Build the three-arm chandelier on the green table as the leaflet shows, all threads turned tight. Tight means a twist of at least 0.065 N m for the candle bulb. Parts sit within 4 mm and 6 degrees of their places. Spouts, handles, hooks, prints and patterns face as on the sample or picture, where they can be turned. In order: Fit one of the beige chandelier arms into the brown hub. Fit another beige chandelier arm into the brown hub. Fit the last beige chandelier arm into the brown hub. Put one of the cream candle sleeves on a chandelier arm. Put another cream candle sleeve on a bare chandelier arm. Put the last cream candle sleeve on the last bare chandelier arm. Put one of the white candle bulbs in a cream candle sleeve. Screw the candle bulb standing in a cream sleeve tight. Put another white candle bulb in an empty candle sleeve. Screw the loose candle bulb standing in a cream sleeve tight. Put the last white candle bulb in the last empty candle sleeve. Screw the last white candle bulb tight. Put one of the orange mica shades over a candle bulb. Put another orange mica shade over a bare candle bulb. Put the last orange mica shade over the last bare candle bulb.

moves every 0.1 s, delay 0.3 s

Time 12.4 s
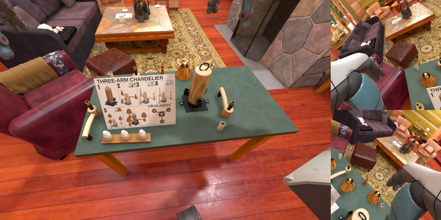C554 R544535360500600501458499591119t521486652i530630654m506630655e645548312 L409536329500600500541500409119t522514652i530370654m506370654e346525226

hold
R500498500 L500498500
R500494500e501493499 L500494500e502505505
R500488500e502486498 L500488499e503506508
R500482499e501483498 L500483499e504502508
R500478499e499481499 L500478499e505495507
R500474500e498477500 L500473500e505490507
R500472500501500500500e498477501 L501472500500500501500e506488508
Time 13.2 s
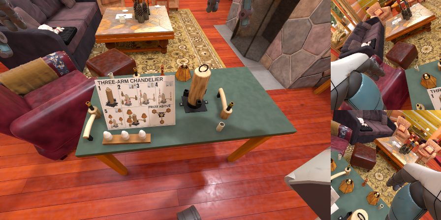C554 R544534361500600501458499591119t521486652i530630654m506630655e645548313 L409535329500600500541500409119t522514652i530370654m506370654e346529229

R500473500e498478501 L501474500e505487506
R500477500e500478499 L500477500e504486503
R500477500e500478499 L500477500500500500500e504485503
R500477500e500478499 L500477500e504484503
R500479500e500479498 L500479500e503484501
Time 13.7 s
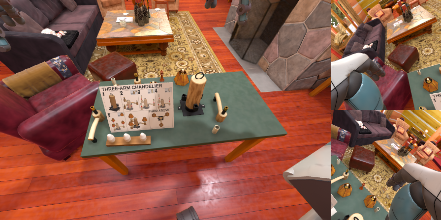C554 R542533364500600502458498591119t521486652i530630654m506630655e642548316 L407533332499600501541501409119t522514652i530370654m506370654e348536236

R500478500e500478499 L500478500e504484502
R500478500e500478498 L500478500e504484501
R500477499e500477498 L500477500e504483501
R500476499e500476498 L500476500e504482501
R500476500e501476497 L500476500e505482501
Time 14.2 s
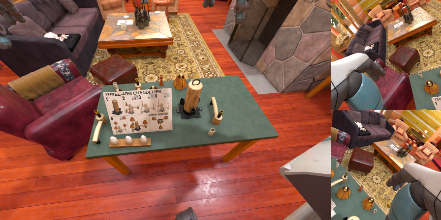C554 R541533366500600502458498591119t521486652i530630654m506630655e641549318 L406533334499600501541501409119t522514652i530370654m506370654e348540239

R500478500e502476496 L500478500e504483500
R500480500e502477496 L500480500e504484499
R500480500e501478496 L500480500e505485500
R500481500e502477495 L500481501e506486500
R500484501e503478493 L500485501e506488498
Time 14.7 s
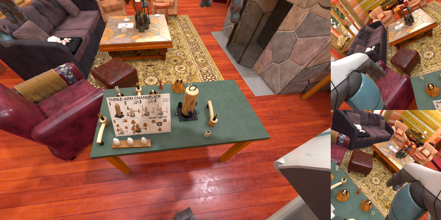C554 R540534370500600502458498591119t521486652i530630654m506630655e639549321 L404534339499600501541501409119t522514652i530370654m506370654e349544244

R500490501e504480492 L500492501e506492497
R499497501499500500500e503488495 L500498501e505500499
R499502501 L499503501499500500500e504506503
hold
hold
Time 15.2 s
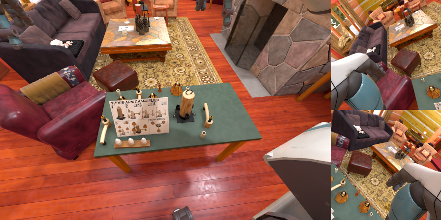C554 R537539375500600501458499591119t521486652i530630654m506630655e638550323 L402540344499600501541501409119t522514652i530370654m506370654e350551248

hold
hold
hold
Ri501500500
Ri502500500m502500500
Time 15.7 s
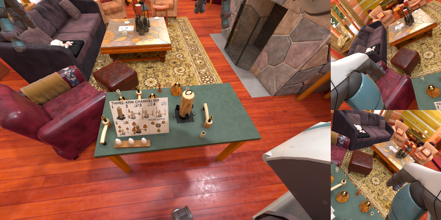C554 R537540375500600501458499591119t521486652i530630654m506630655e638550323 L402540344499600500541500409119t522514652i530370654m506370654e351552249

Ri503500500m503500500
hold
hold
hold
hold
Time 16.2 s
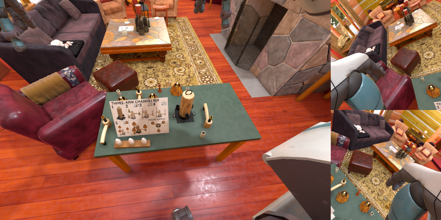C554 R537539375500600501458499591119t521486652i533629654m509630655e638550323 L402540344499600500541500409119t522514652i530370654m506370654e351552249

R500500500
R501503500500503500500t500503501i501494501m500497500
R502507500500508499500t500506501i501490501m500493500
R503514501500516498500t500509501i500489500m500490500
R504520502501524498500t500510501i500490500m500489500
R505525503501529497500t500510500i500491500m500490500e498496504 L500500500
R506528503500532497500t500511500i500490500m500490500e496488506
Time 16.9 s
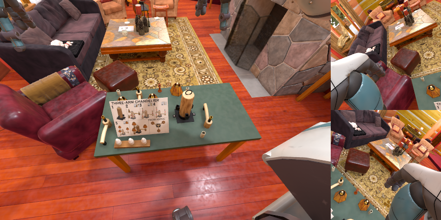C554 R538543376501600501470500595108t522493653i534619655m509623654e638551323 L402540344499600500541500409119t522514652i530370654m506370654e350552249

R507525502500529497500t500510500i500490500m500490500e494488507
R504518501500521497500t500510500i500489500m501489500e493492508
R503513501500515498500t500510500i500489500m501489500e494493506
R502512502500513498500t500510500i500489500m500489500e498488504
R502511502500513498500t500509500i500490500m500489500e499479503
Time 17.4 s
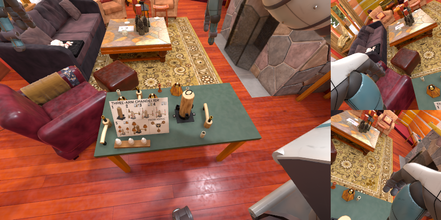C554 R541555377505600499520500598075t522509654i534603655m509606654e636547326 L402540344499600500541500409119t522514652i530370654m506370654e351552249

R503511501500513498500t500509500i500495500m500489500e501473501
R503510501500513499500t500509500i500495500m500495500e500471500
R502511501499513499500t500503500m500496500e497472502
R502511502499513499500t500506499i500494499m500496499e496475503
R503512502499513499500t500500499i500499500m500499500e494475503
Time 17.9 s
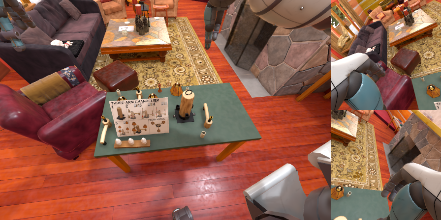C554 R543562378507600498543499590045t522524654i534589655m509590655e635536327 L402540344499600500541500409119t522514652i530370654m506370654e351552249

R503512502500514499500t500503500i500501500m500499500e493473503
R504515502500518499500t500508499i500497500m500496499e490472505
R505518502499521498500t500499500i500501500m500499500e487474508
R505520502498523498500t500499500m500501500e483474509 Le500499500
R506525503498527498500e481476510
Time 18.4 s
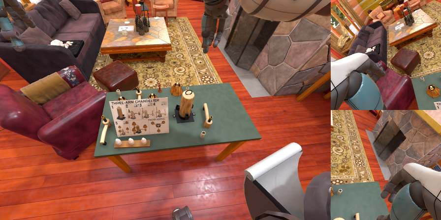C554 R544568378507600495564500577038t522528653i534586654m509587654e633524328 L402540344499600500541500409119t522514652i530370654m506370654e351552249

R508529504497531498500e479482512
R508529505497533499500e479490513
R508531504497534499500e482500513
R509530504497534499500e487507511
R509530504497534500500e490511509
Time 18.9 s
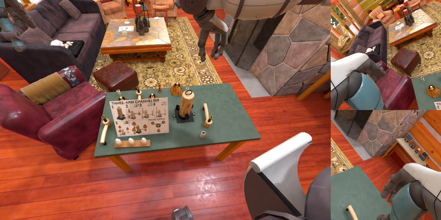C554 R549583380504599487595500531038t521529653i534587654m509587654e622512335 L402541344499600500541500409119t522514652i530370654m506370654e351552249

R509530504497533501500e494514507
R509530503497533501500e497514505
R510530503497534501500
R510530503498534501500
R510530503498533502500
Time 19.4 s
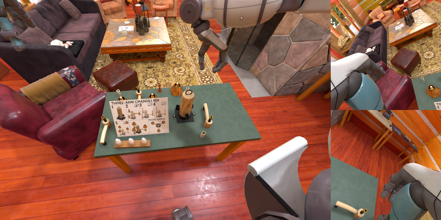C554 R553599381493598482595500468038t521529653i534587654m509587654e617517339 L402540344499600500541500409119t522514652i530370654m506370654e351551249

R510530502498533503500e509514496
R510530502498533503500
R510530502498534503500
R510531502499534503500
R510529502500533503500
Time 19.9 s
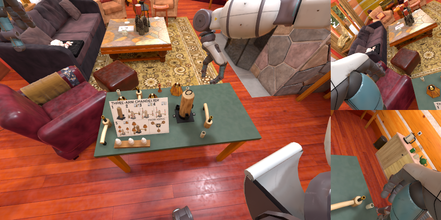C554 R557614383481597485562500422038t521529653i534587654m509587654e620524338 L402540344499600500541500409119t522514652i530370654m506370654e350552249

R510529501500533504500
R510530501500534504500
R509530501501534504500
R509530501502533504500
R508530500502533504500
